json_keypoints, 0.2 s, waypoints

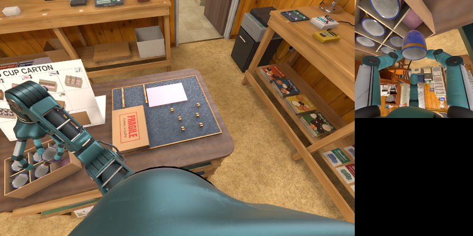R 376 382 150, -48 24 -85, -77 -58 27, 60, tips 0 -35 153, 32 18 154, -38 22 152. Base. Camera 99 -16 658, 54 -12 -83, -23 -97 0
{"arm": {"points": [432.6, 352.7, 252.0, 406.4, 405.0, 139.8, 344.8, 358.3, 161.1], "thumb": [0.0, -34.5, 152.8], "index": [31.5, 18.2, 154.1], "middle": [-38.3, 22.1, 152.3]}, "base": [0.0, 0.0, 0.000]}

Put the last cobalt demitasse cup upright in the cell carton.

{"arm": {"points": [433.0, 352.7, 216.7, 400.9, 401.0, 106.6, 350.2, 362.3, 124.3], "thumb": [0.0, -28.3, 151.2], "index": [24.6, 14.2, 152.5], "middle": [-38.0, 22.0, 153.1]}}
